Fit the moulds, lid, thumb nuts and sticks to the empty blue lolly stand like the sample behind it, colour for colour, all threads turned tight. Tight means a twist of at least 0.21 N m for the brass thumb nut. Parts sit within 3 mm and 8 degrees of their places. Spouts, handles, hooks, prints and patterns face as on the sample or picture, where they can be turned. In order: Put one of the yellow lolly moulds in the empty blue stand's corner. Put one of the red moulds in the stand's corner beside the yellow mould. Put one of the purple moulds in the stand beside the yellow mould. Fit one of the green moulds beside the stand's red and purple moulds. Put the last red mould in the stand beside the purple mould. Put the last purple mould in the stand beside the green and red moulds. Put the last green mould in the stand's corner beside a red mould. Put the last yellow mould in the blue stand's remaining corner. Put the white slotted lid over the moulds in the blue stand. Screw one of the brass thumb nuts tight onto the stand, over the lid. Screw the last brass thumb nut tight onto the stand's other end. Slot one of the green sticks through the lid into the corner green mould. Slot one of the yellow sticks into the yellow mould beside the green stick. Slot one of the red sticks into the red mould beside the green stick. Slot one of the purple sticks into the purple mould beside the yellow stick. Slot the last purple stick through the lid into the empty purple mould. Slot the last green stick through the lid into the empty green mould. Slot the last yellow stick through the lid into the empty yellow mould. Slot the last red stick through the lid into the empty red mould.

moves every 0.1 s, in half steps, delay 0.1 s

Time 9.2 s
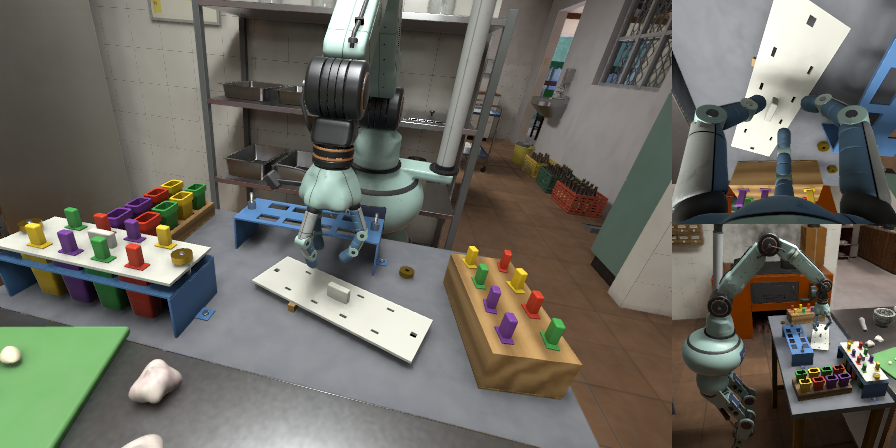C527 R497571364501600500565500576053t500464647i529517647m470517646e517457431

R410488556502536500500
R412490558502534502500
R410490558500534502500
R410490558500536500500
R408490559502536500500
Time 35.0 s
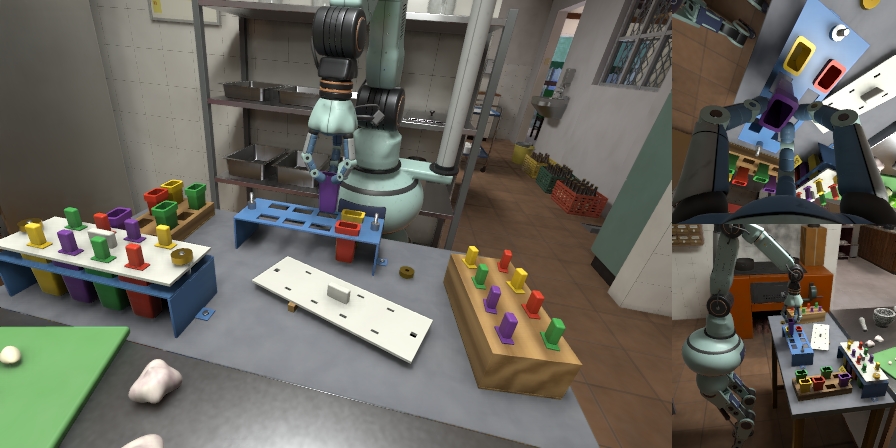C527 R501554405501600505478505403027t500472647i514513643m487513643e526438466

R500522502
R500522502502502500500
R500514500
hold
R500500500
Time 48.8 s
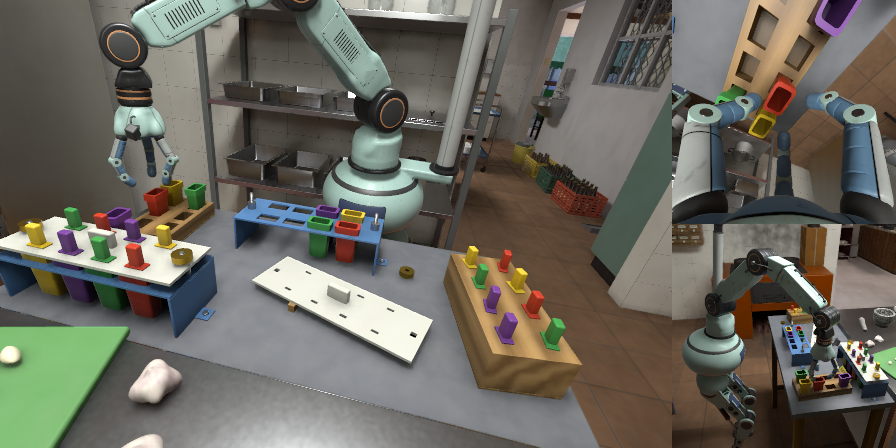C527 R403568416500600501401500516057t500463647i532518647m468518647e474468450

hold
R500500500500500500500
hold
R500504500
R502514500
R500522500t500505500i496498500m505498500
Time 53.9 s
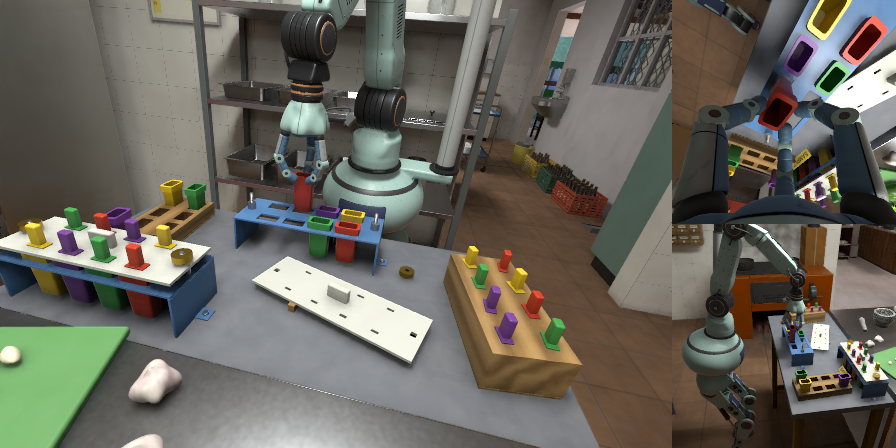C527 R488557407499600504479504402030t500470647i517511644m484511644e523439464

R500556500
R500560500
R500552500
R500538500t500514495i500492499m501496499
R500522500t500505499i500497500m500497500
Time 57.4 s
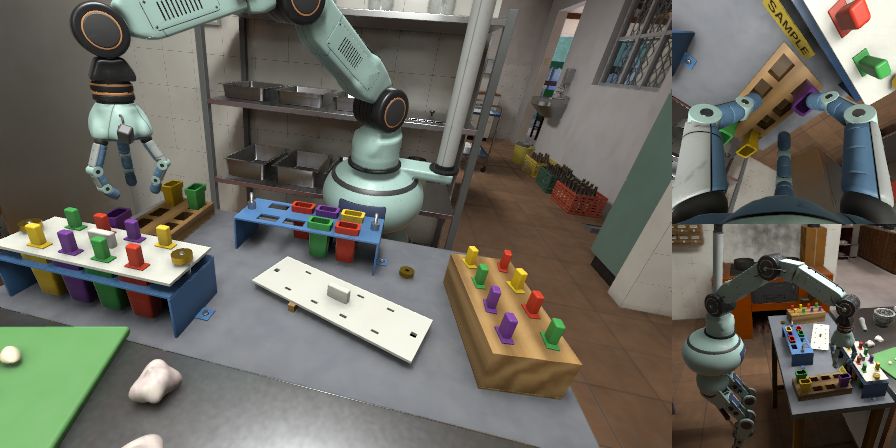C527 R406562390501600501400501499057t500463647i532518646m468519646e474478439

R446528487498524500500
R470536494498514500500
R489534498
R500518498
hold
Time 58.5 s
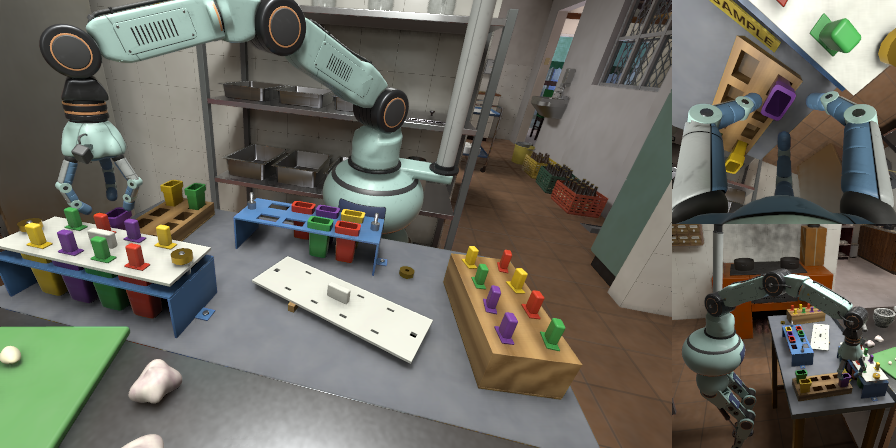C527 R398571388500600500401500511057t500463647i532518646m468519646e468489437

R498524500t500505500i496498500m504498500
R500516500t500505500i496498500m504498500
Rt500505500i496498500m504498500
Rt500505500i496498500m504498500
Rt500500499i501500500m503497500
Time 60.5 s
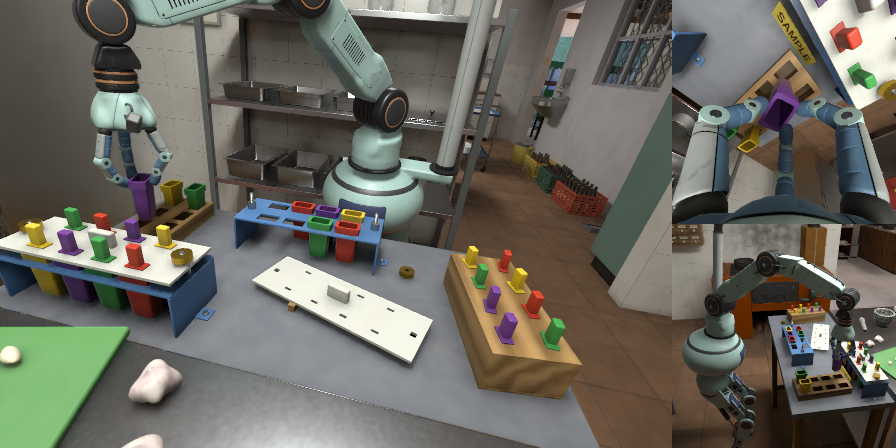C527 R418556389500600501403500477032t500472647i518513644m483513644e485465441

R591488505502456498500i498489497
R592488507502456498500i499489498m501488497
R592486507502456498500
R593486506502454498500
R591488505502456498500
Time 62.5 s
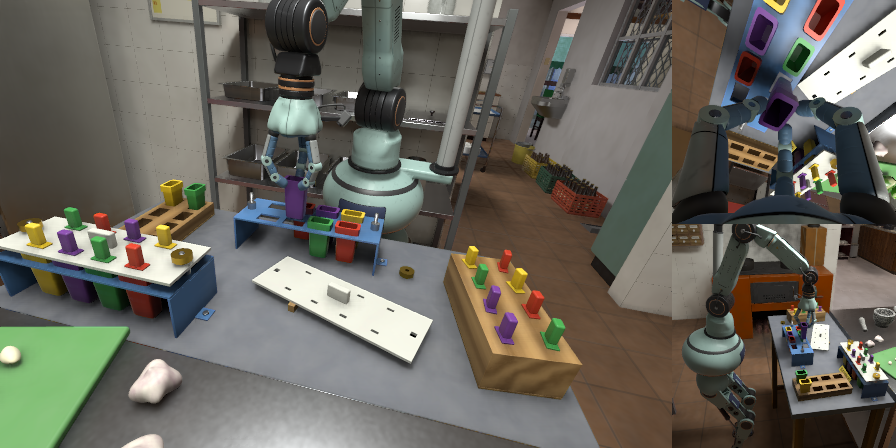C527 R485553393501600503478503402033t500471647i519512644m483512645e519443455

R498524500500500502500
R498536500
R498544500
R500554500
R500560500
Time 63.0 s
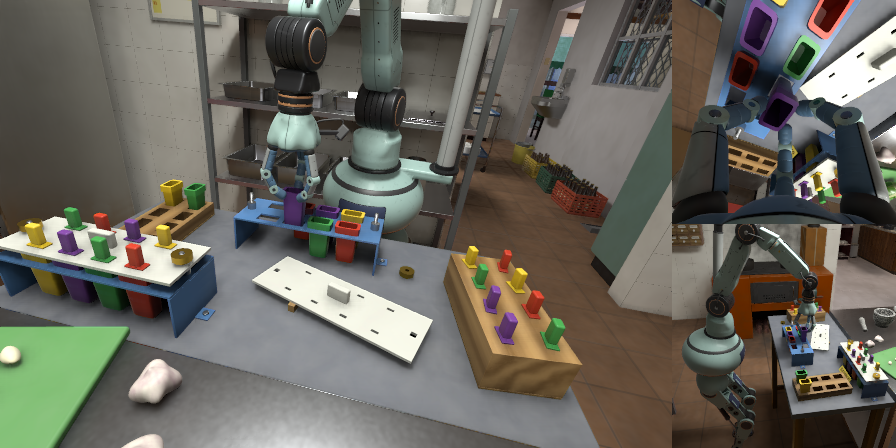C527 R484562393500600503478503402033t500471647i519512644m483512645e516446450

R500552500
R500538500t500511496i501497500m499497499
R500522500t500504499i501498500m499498500
R500510500t500499500i501500500m499500500
R500504500t500496500i503501500m497501500
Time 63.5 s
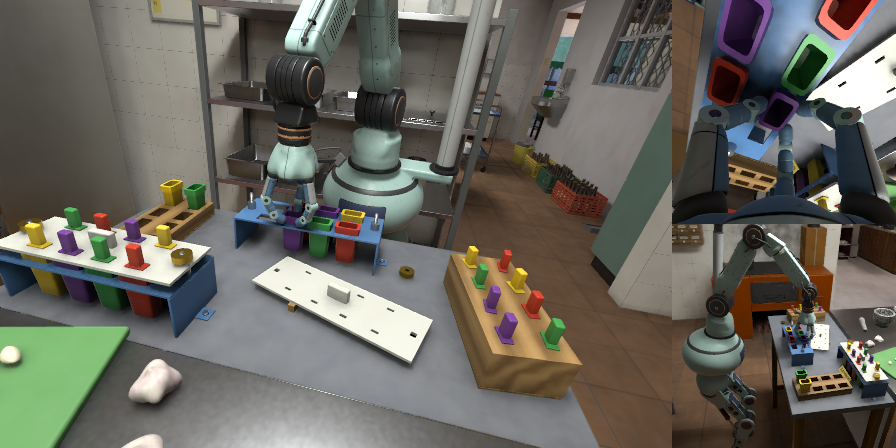C527 R484573393500600504478504402033t500471647i519513644m483513644e514449445

Rt500495499i505502500m495502500
Rt500495499i509504501m489504501
Rt500498500i508503502m491504502
R500496500m493503502
R500482500t500501500i503501501
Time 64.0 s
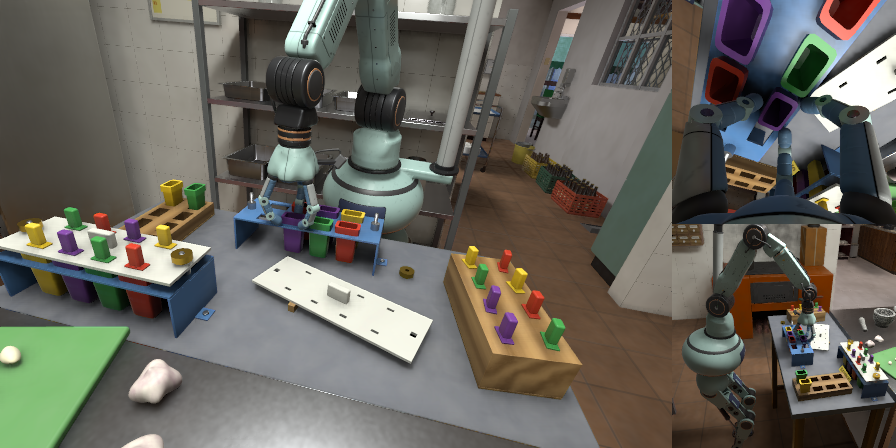C527 R484573393500600503478503402050t500464647i527516646m473517646e513449445

R496468501500502500500t500498500i504502501m496501501
R484456510500512500500t500498500
R467454519498522500500m497501500
R443468531498538500500
R426488538500550500500
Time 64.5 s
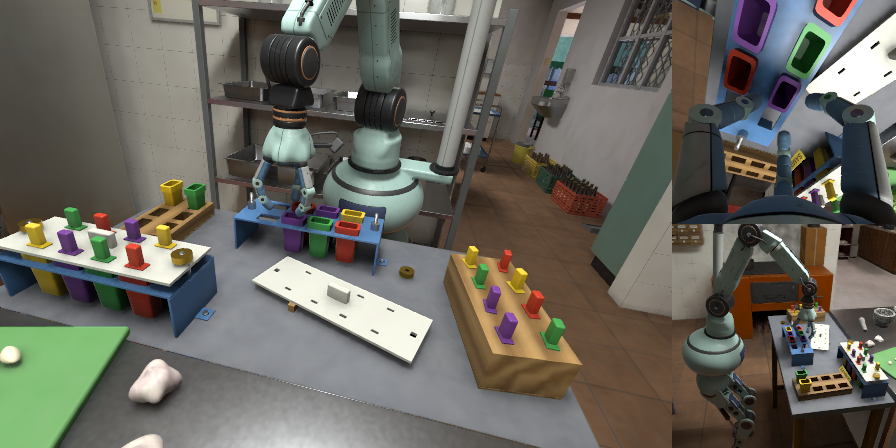C527 R479563396500600502466502406057t500463647i531518647m469518647e514445452

R419500542500554502500
R418502544500554502500
R416500547498556502500
R416498545498556502500
R419498544500556502500
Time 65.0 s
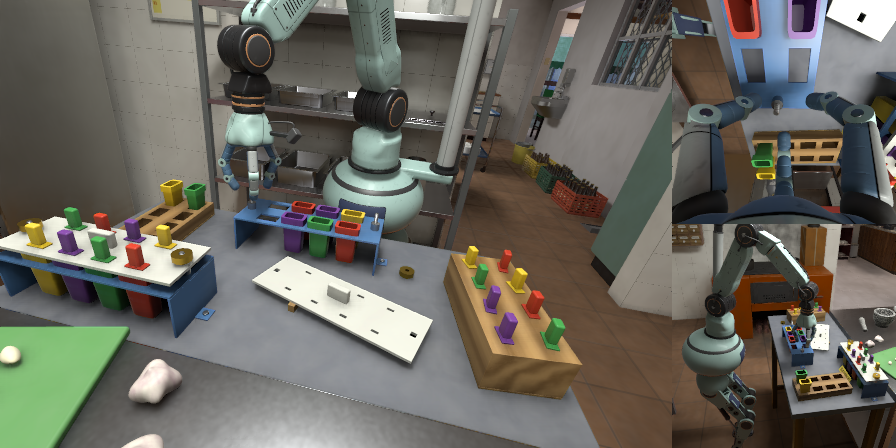C527 R460563407501600501428501431058t500463647i532518647m468519647e508446454

R418500544500556502500
R416500545500556502500
R418500544500554502500
R418500544498556502500
R421500544498554502500
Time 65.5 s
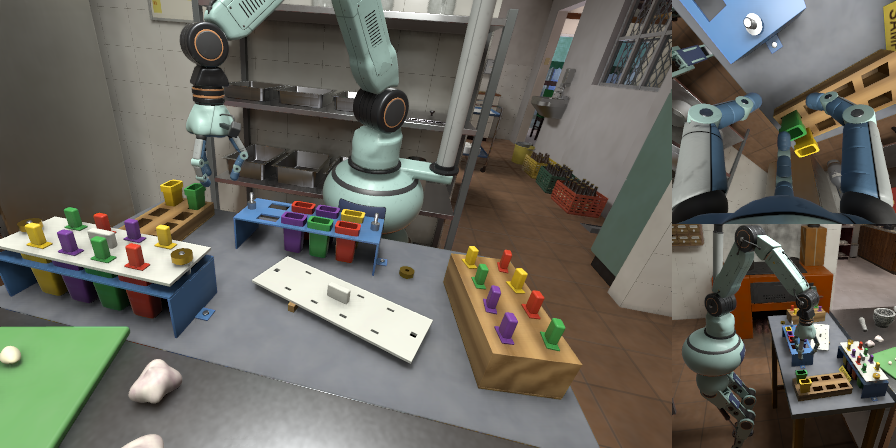C527 R435563420501600501402501481058t500463647i532518647m468519647e495450456

R429508540500548502500
R441518531500538502500
R465528518500524500500
R485532507500510500500
R497522503
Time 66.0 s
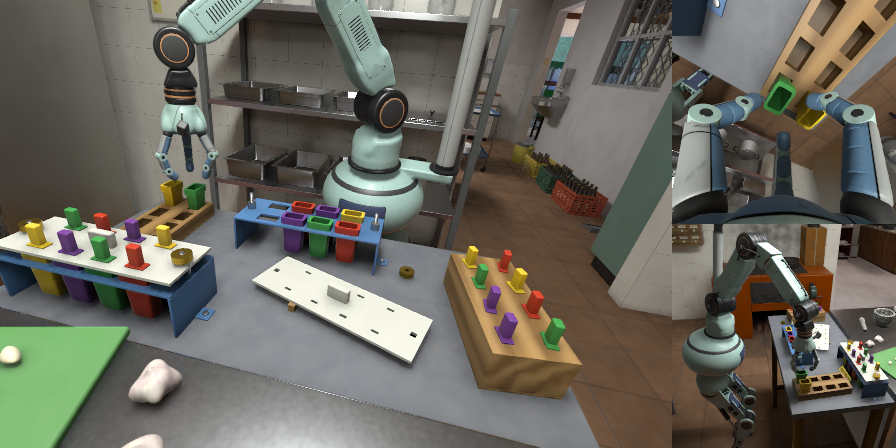C527 R421566428501600500401501516058t500463647i532518647m468519647e486455457

R500508500
hold
hold
R502510500
R502520500t500505500i495497500m504497500
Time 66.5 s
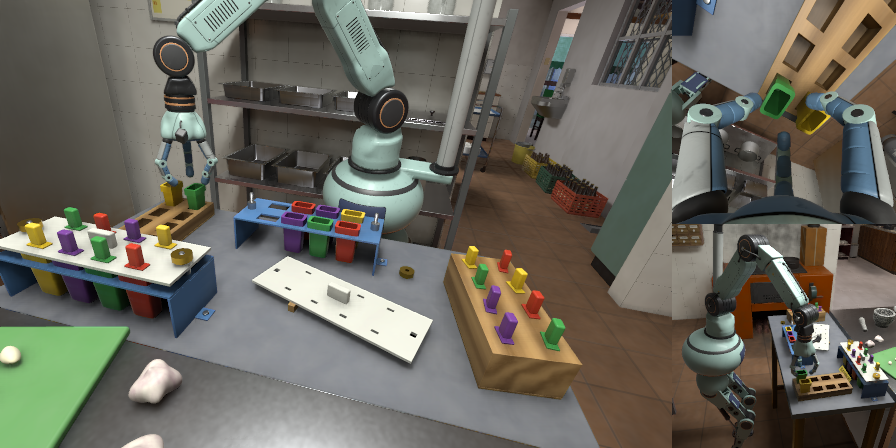C527 R420569428500600500401500516058t500463647i532518647m468519647e485456456

R502526500
R500524500t500505500i495497500m504498500
R500514500t500505500i495497500m505498500
Rt500505500i495497500m505498500
R502500500500502502500t500505500i495497500m504498500
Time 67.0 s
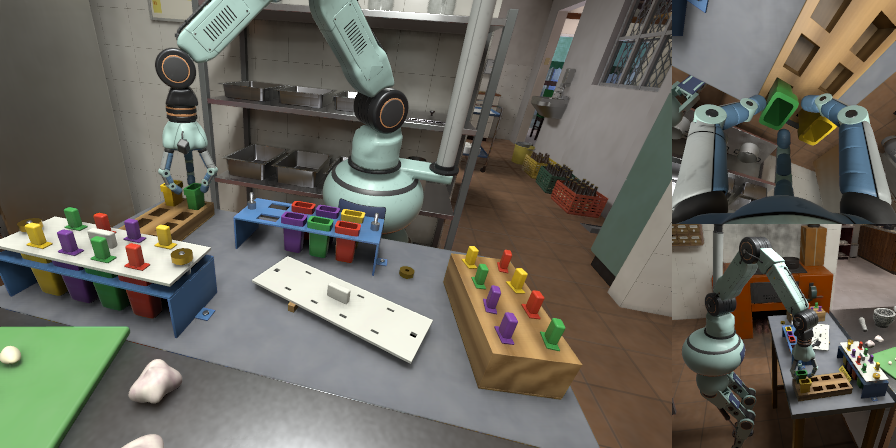C527 R420574428500600501401500516046t500469647i526515647m472516647e483458455

Rt500499500i500499500m504497500
R500500500500500500500t500503499i496497498m503498499
Rt500509497i490494496m509494497
Rt500515495i485491493m513492494
Rt500516494i486490493m513491493
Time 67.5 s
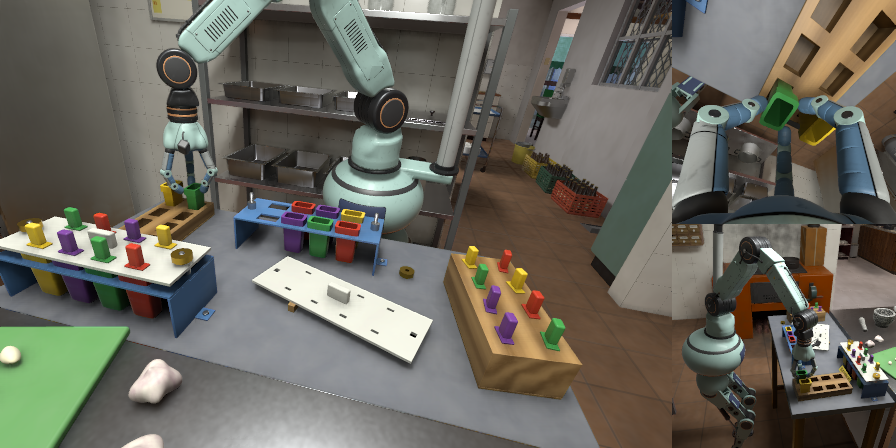C527 R421574428500600501401500517038t500471647i521514646m478514646e483458455

R500498500t500517494i489489494m510490494
R498484500t500516494i494489496m506490496
R500464500i495489496m505490497
R506438499500496500500i495488496m504490497
R515422495500488500500
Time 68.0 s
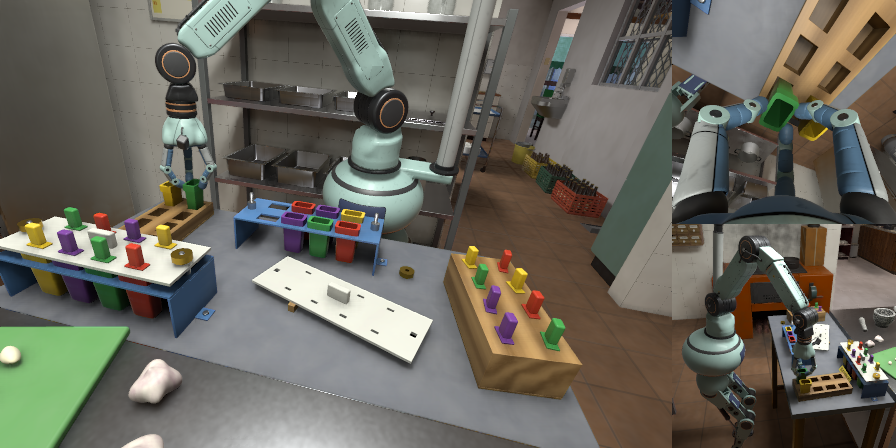C527 R421569428500600501401500517030t500472647i515513644m484513644e487455457

R540434487500468500500i496487496m504489497
R563456480502448500500
R578472475504438499500i497487497m503489497
R584478472503432497500t500516494i490491494m509492495
R588482471502430498500
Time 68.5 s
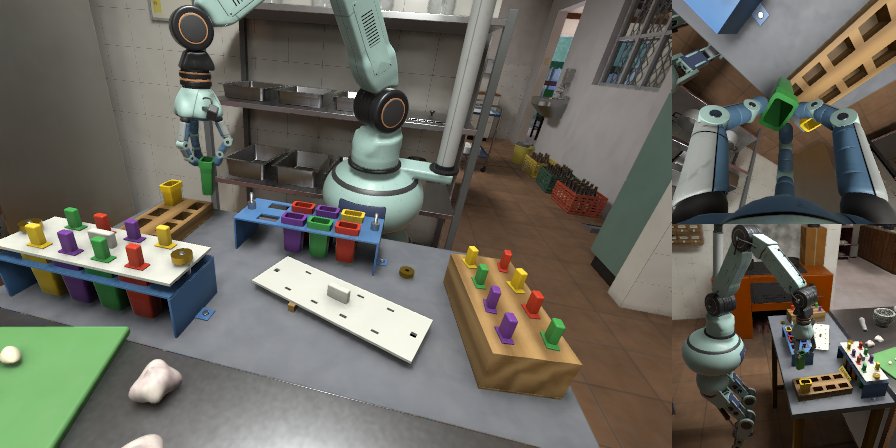C527 R435555423499600502403500476030t500471647i516512645m484512644e502446459

R586482473502430498500
R584482474502432498500
R586482471501430496500i493490496m505491496
R588482471501430496500
R584484474501432496500
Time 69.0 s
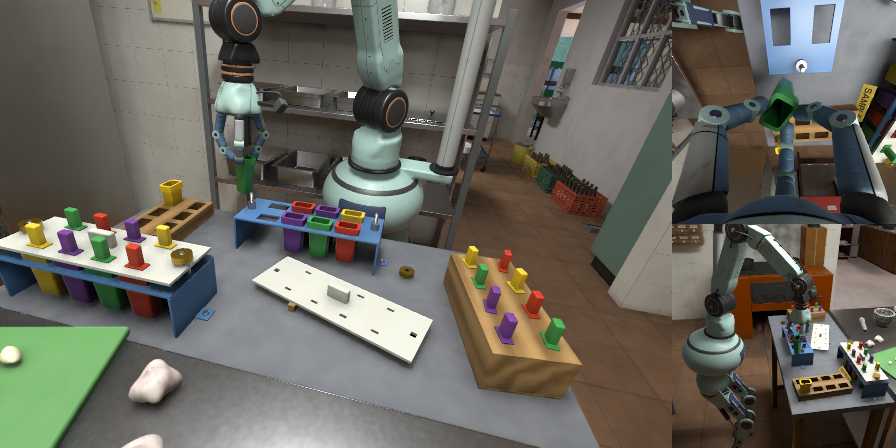C527 R458550416500600502438502421027t500471647i513512644m486512643e515441463

R577492475502438498500
R559506481502452498500i495489495
R536520486502470498500
R515530495502488498500
R503522497500496498500i495489496m504490497
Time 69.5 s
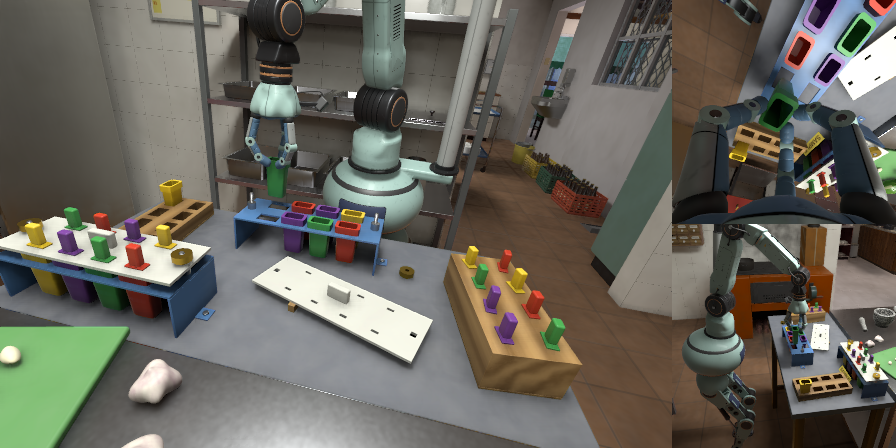C527 R474552411500600504478504403027t500471647i513512644m486512643e519440463

hold
hold
hold
R500508502502500502500i496488496m504490496
R500518502505500503500
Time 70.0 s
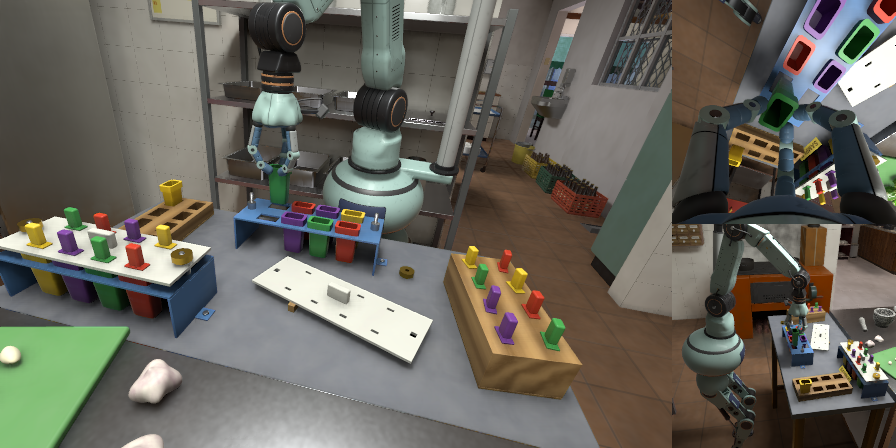C527 R474554410500600504479504402027t500471647i513512644m486512644e519440463

R500522500
R500520500
R500512502
R500504500
hold
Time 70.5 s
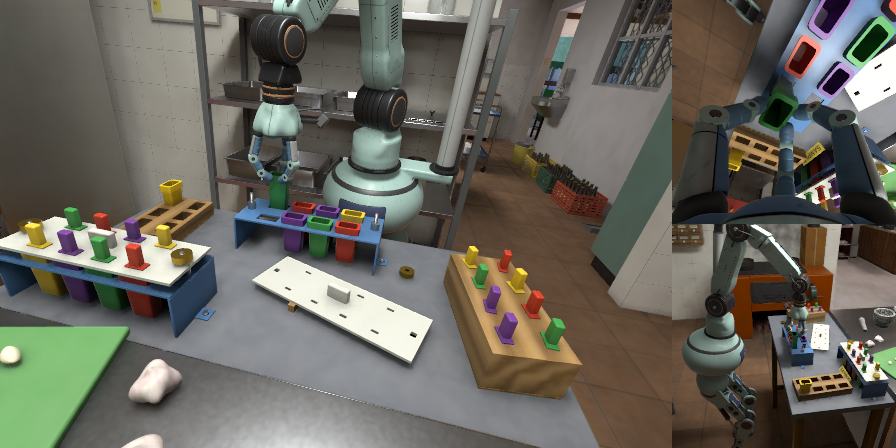C527 R474558411499600506479506402027t500471647i513512644m486512644e517441460

Ri497487496m503490497
R500502500
R500514500
R500530500i492492495m506493496
R500546500
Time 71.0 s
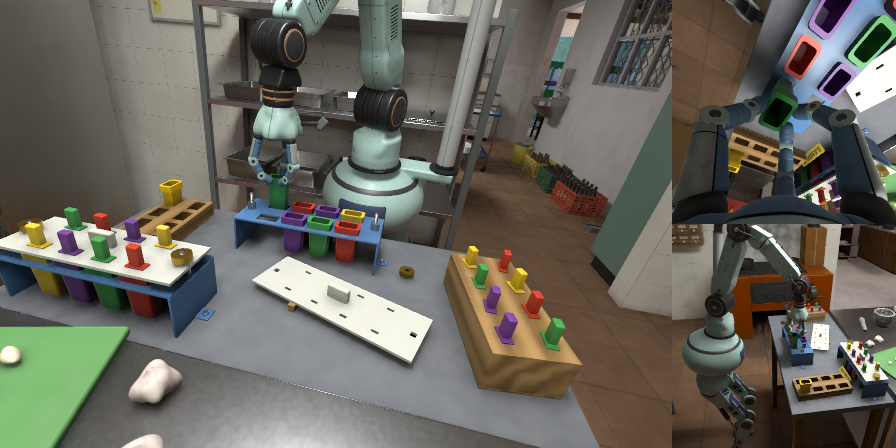C527 R474560411499600506479505402027t500471647i513511644m486512643e517441460

R500556500
R500552500
R500538500t500512496i495493497m504494497
R500522500t500504499i499497499m501498499
R500510500t500499500i501501500m499500500
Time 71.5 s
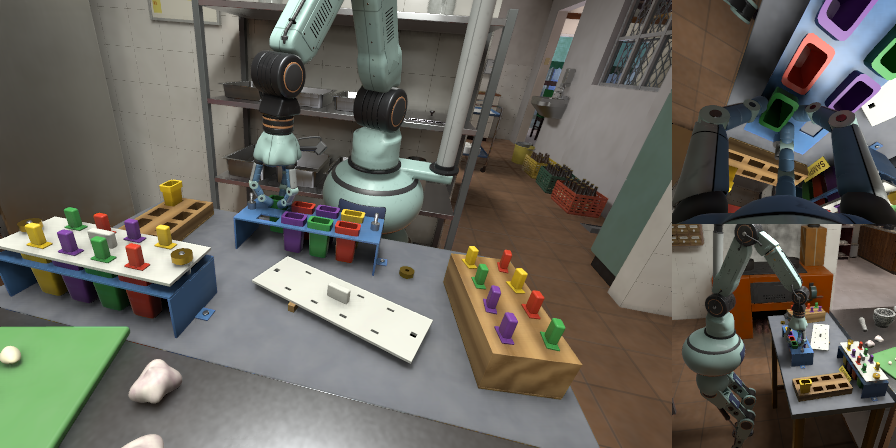C527 R474572411499600506479506402027t500471647i512513643m487512643e512445453

Rt500497499i503502500m497501500
R500500500t500495499i505502500m495502500
Ri512503502m489503502
Rt500498500i512502503m490503503
R500498500t500502500m492502502
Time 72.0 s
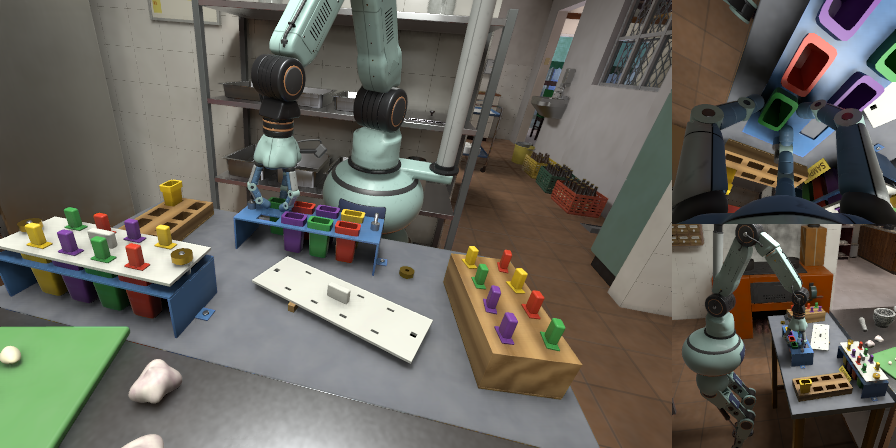C527 R474573411499600506479505402043t500465646i522516645m478515645e511446452

R500484500i505500501m495501501
R500466500i503500501m496500501
R495442503500504500500
R485426505500510500500t500495500i505503500m494502500
R463436510500524500500m495502500
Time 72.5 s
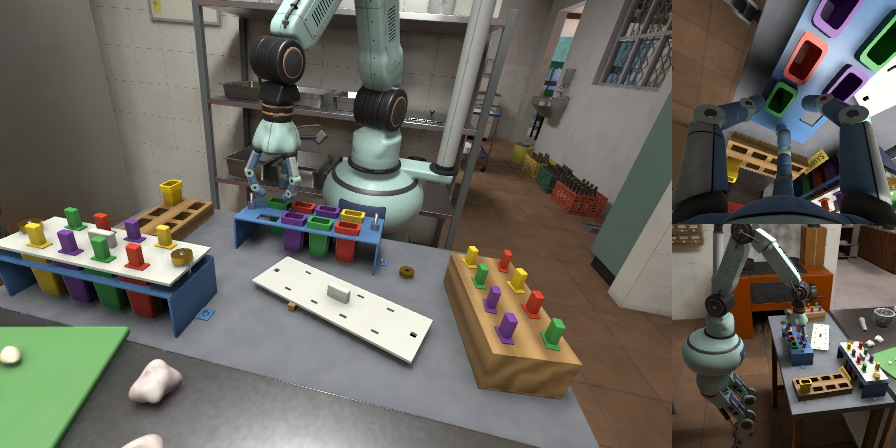C527 R473564411499600506477505403048t500468646i527516647m472516646e514443456

R440460517498538502500i504502500
R423482523498548502500t500499500
R415494524498554502500
R411500525498558502500
R411502525498558502500
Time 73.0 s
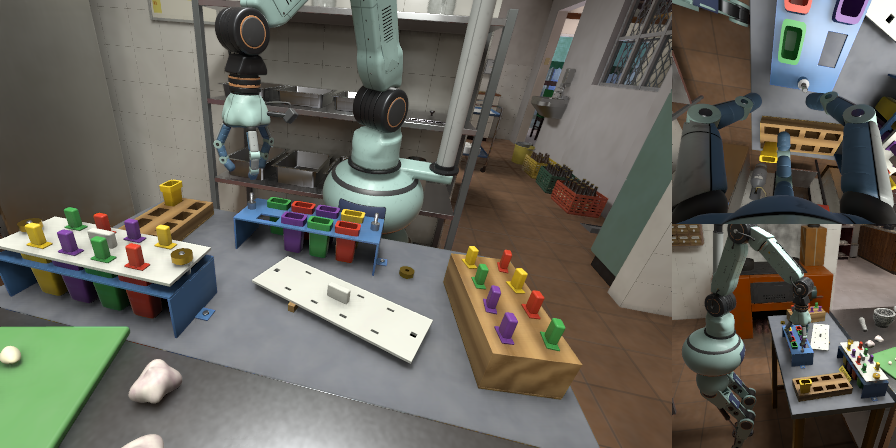C527 R453556417500600504435503424058t500463646i532518647m468518646e509444459

R411500525498556502500
R411500525497556503500
R413500525497556503500
R413500525498558502500
R413500525498556502500
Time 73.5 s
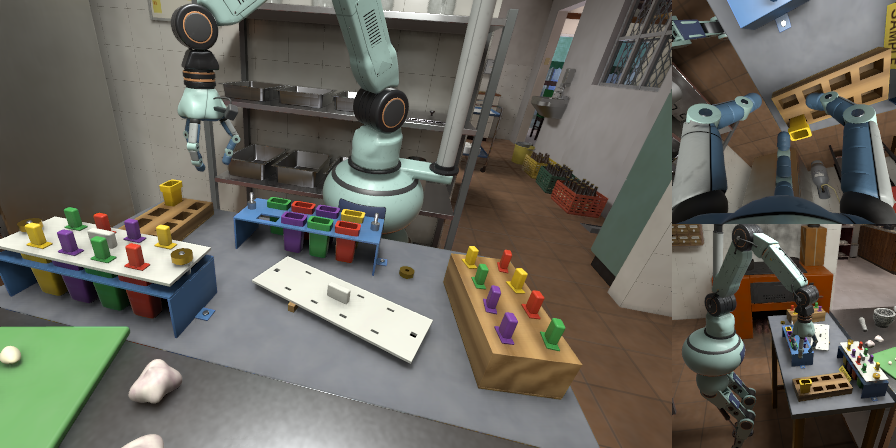C527 R429556424501600502405501467058t500463646i532518647m468518646e495449458

R413502525498556502500
R415504524498554502500
R417512524498552502500
R436536518498540500500
R461558510498526500500
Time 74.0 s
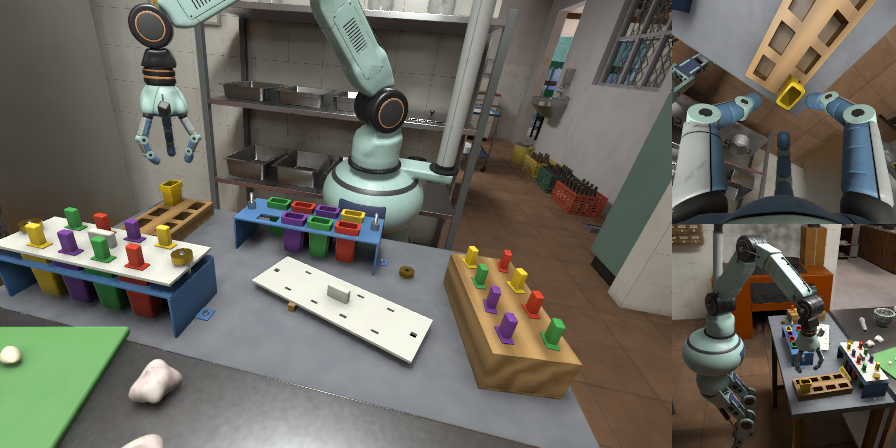C527 R409558430501600501401501512058t500463646i532518647m468518646e483456458

R483556506498514502500
R494542501
R500520500
R502508500
hold
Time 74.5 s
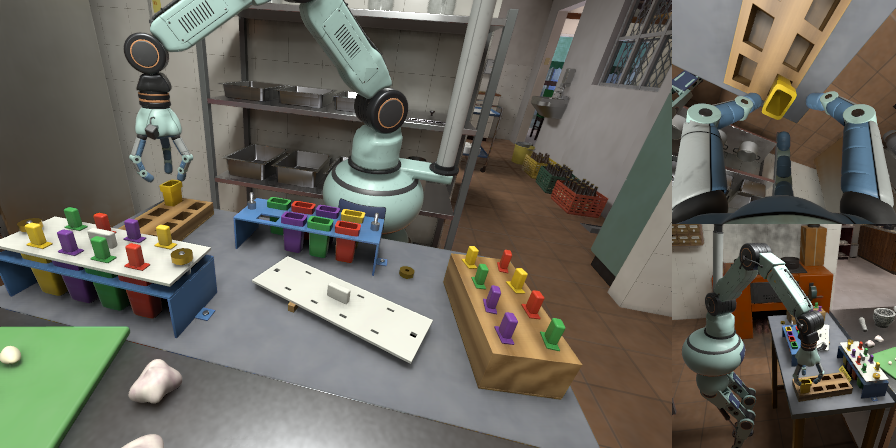C527 R406569431500600500402500520058t500463646i532518647m468518646e476462457

hold
R498510500
R498520500t500504500i496498500m504498500
R498524498502498500500
R498524498t500504500i496498500m504498500
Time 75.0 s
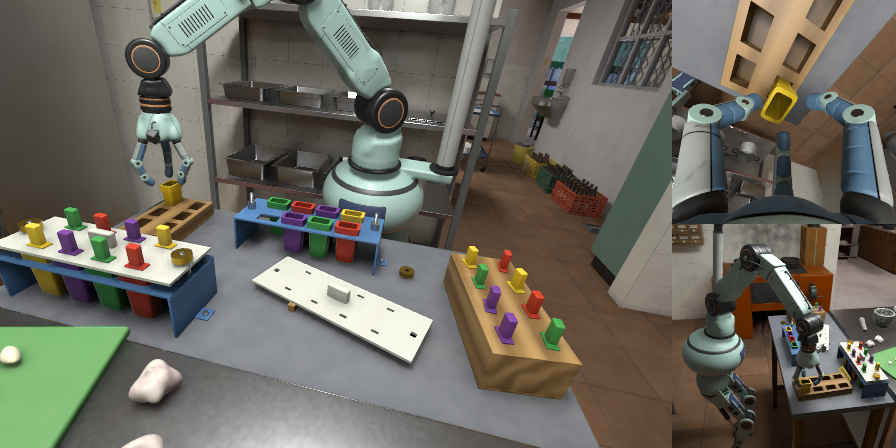C527 R406572431500600500402500520054t500465646i530517647m470517646e475463457

R500516500t500504500i496497500m504498500
Rt500504500i496497500m504498500
Rt500504500i496497500m504498500
Rt500504500i496498500m504498500
Rt500499500i495498500m499500500
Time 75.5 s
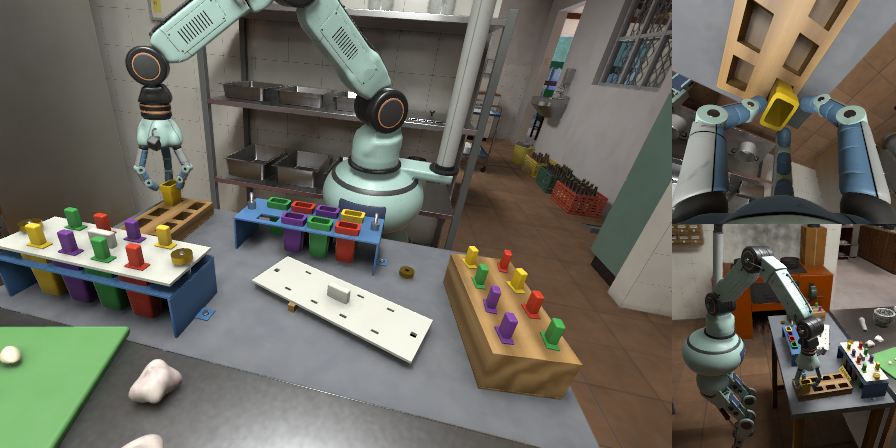C527 R405574431500600501402500519042t500470647i524514647m475515647e474465456

Rt500503499i496498499m504497499
Rt500509497i491494496m510493496
Rt500514495i488491493m516490493
R500498500t500514495i489492494
R500484500t500516494i491491495m509491495
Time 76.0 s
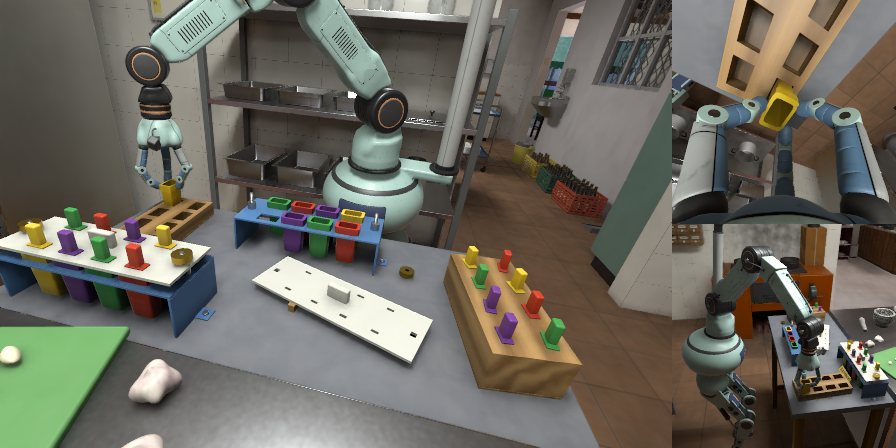C527 R406574431500600501402500519031t500471646i517512644m484513644e474465456

R498464500i494491496m504491497
R500438500t500515495i495490497m503490498
R500418500
R502406500i496489497m503489497
R509406496500494500500
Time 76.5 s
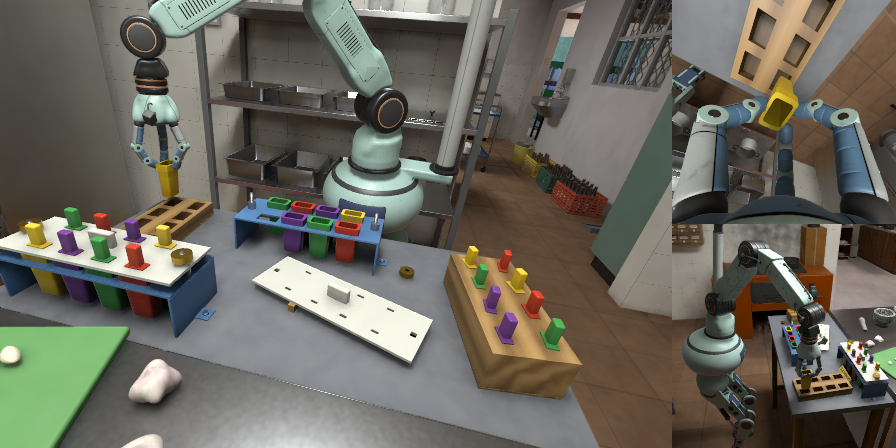C527 R405560431500600500402500519030t500471647i516512644m484512644e478460458

R530424485500482500500
R549448473502468500500i498489497m503490497
R568472463502454500500
R577492459502448498500t500516494m502489497
R581500458502446498500
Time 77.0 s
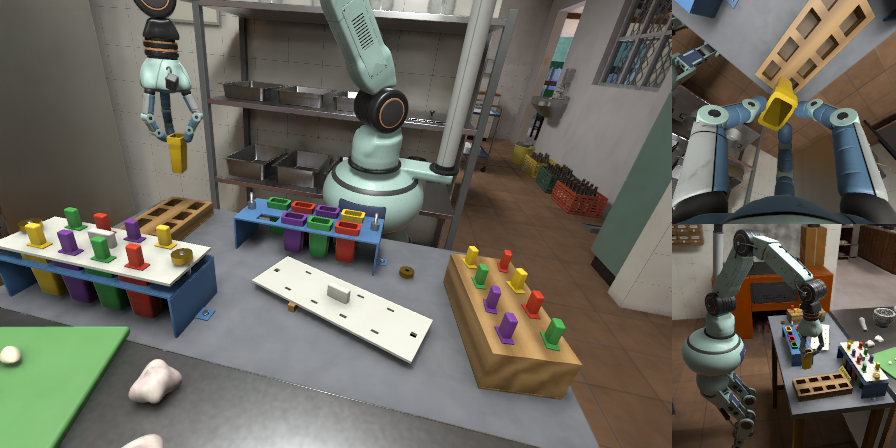C527 R417545425499600501400500492030t500470647i516511644m484511644e490452459

R583500458502444498500i499489498m501489498
R583500458502444498500
R584500455502444498500
R582500456500444498500
R582500456500444498500
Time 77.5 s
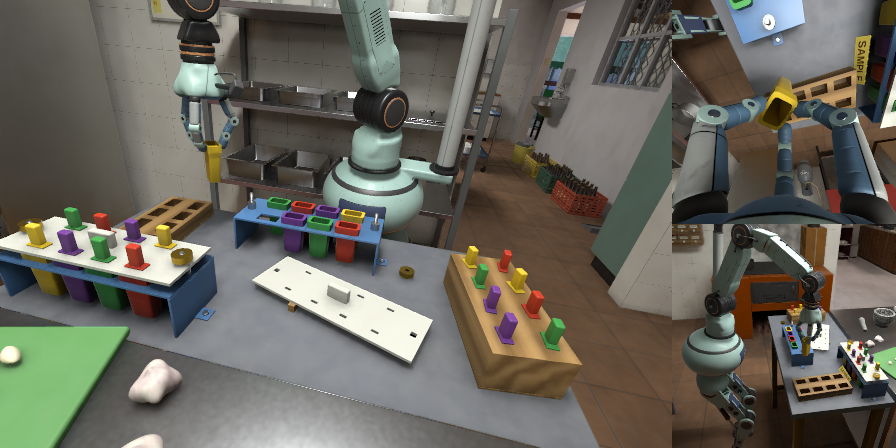C527 R442545412500600502421501439030t500470647i516511645m483511645e505445458

R583500458501446496500
R581500458501446496500
R582500456502444498500
R581504458502446498500
R568518465500454498500
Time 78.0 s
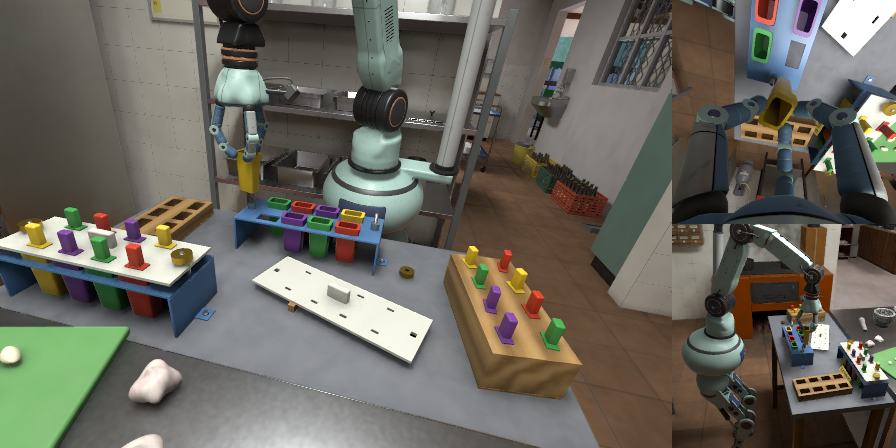C527 R464545400500600504462503408030t500470647i516511645m483511645e514443457

R551534473500464498500
R530540485500480498500
R511538494
R502522500500500498500
R500508500t500517493i500489497m500489497
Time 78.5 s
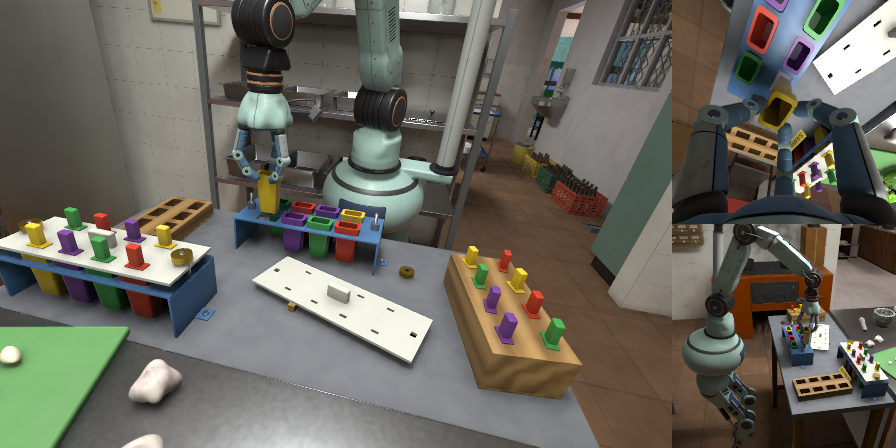C527 R471553396501600504478504402030t500470647i516511645m483511645e514444454

hold
hold
R498508500
R496516501500502502500
R496522499
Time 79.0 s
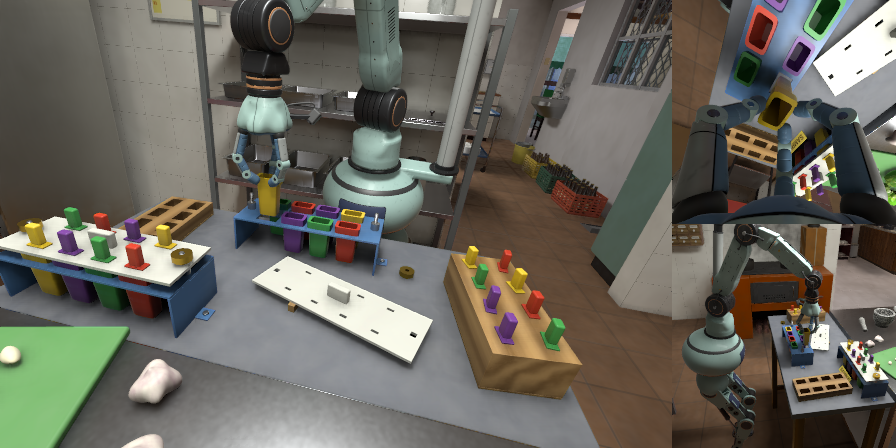C527 R471555396500600504478504403030t500470647i516510645m483511644e513445453

R498520500
R500512500
R500504500
hold
hold
R500512500
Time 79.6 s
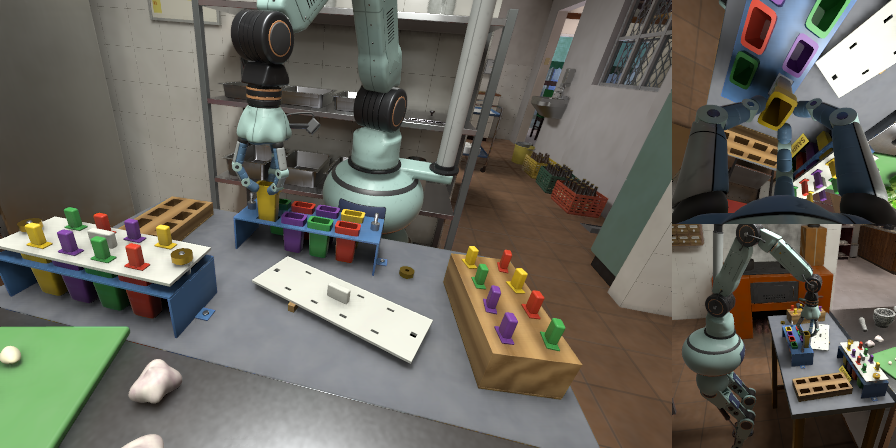C527 R471558396500600504477504403030t500470647i516510645m483511644e512446452

R500530500
R500548500
R500558500
R500550500
R500538500t500514495i500492498m500493498
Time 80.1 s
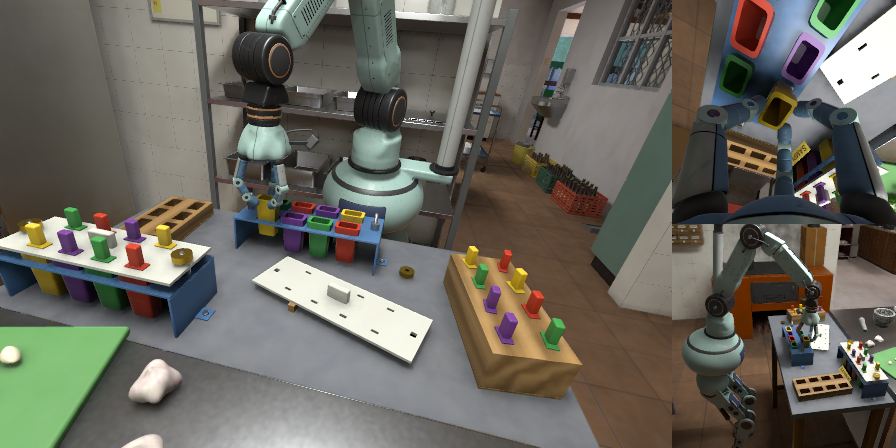C527 R471567396500600504477504403030t500470647i516510645m483511644e510448447

R500522500t500505499i500497500m500497500
R500510500t500499500i501500500m499500500
Rt500497500i503501500m497501500
Rt500496499i505502500m495502500
Rt500495499i513506501m488506501
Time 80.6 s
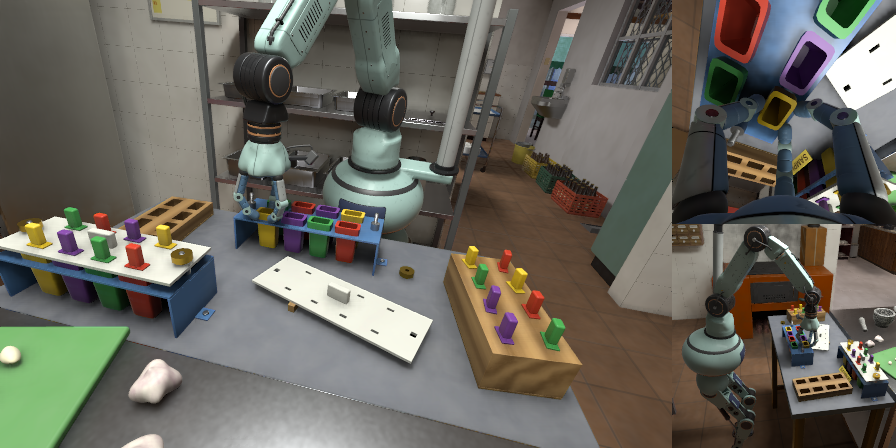C527 R471573396500600504477504403035t500466647i518511645m482512644e508450445

Rm490505502
R500498500t500501500i508504501
R500484500i503502501
R502470498
R512460487500504500500m499500500
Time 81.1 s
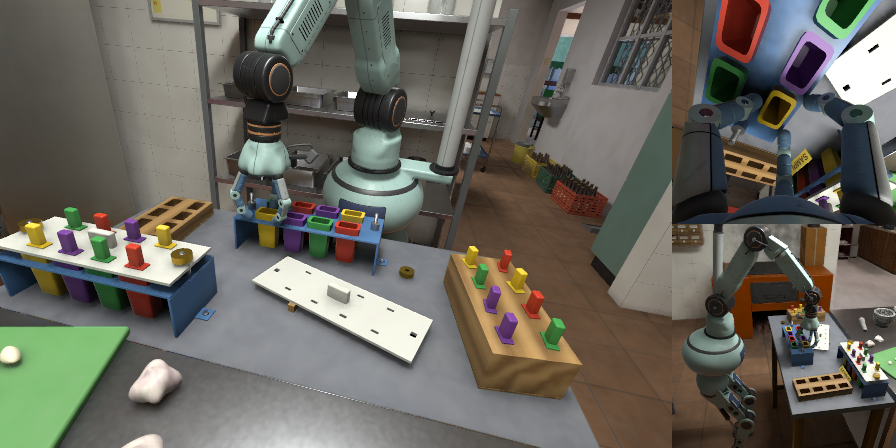C527 R471572396500600504477504403052t500464646i529517646m471517646e508450445

R525460474500506500500t500505500i496498500m504498500
R543480454500510500500t500510500
R558502436498514500500t500504500i496497500m504498500
R566516424498516500500t500504500i496498500m504498500
R569520422498518498500t500503500i496498500m504498500
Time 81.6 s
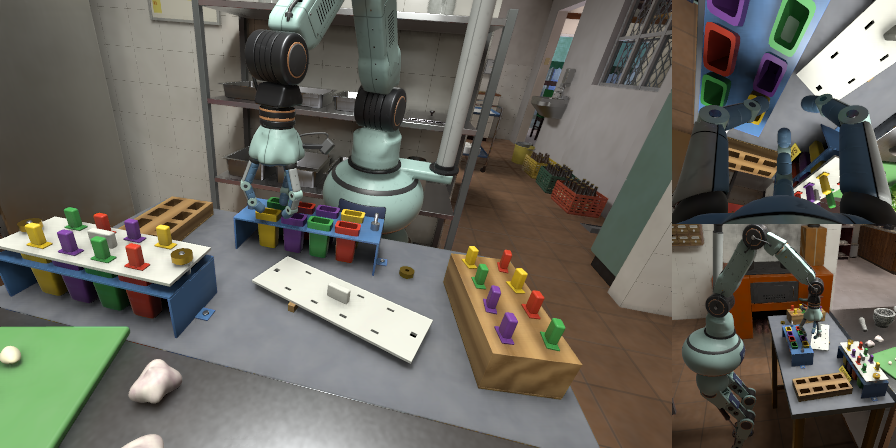C527 R479565386500600503470503405042t500472646i526515646m475515646e513449445

R569520424496518499500t500501500i499499500m501499500
R570518426496518499500t500505499i494496498m506496498
R570518426496516499500t500502499i498498499m502498499
R566520426498516498500t500507498i492495497m508495497
R560528436498514498500t500501500i499499500m501499500
